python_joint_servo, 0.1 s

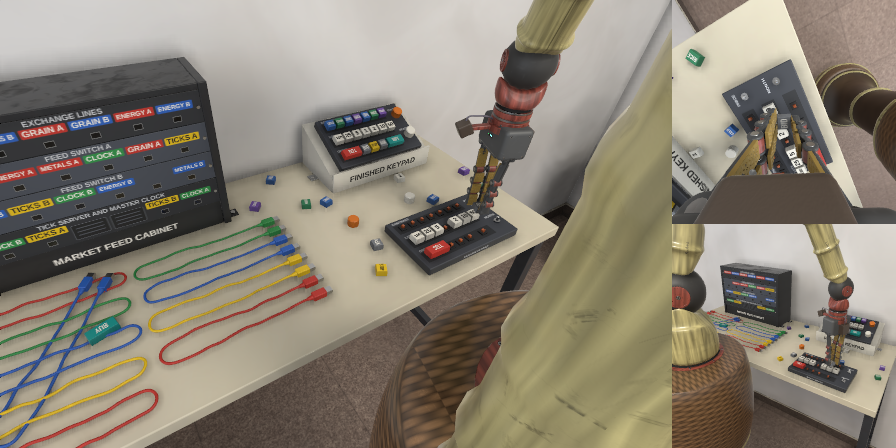R joints 26 12 40 100 0 28 73, 468 -214 93, 1 0 -100, -99 16 -1, 21. Torso joints 303. Base. Camera -57 274 570, 72 -24 -65, -29 -96 3
arm.servo_j([0.456, 0.214, 0.696, 1.740, -0.003, 0.481, 1.274])
arm.gripper.move(0.021)
torso.move(0.303)
base.move(0.000, 0.000, 0.000)

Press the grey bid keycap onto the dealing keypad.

arm.servo_j([0.387, 0.145, 0.734, 1.836, 0.011, 0.424, 1.099])
arm.gripper.move(0.015)
